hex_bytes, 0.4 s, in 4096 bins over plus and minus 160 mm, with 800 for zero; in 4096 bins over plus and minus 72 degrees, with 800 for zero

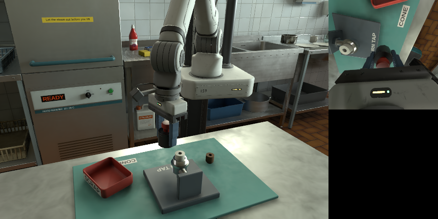R 9 342 583, 0 100 1, -59 -1 80, 46. Base. Camera 439, 0 40 91, 100 -1 0

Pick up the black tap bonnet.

91146D625800800800ABC800800800
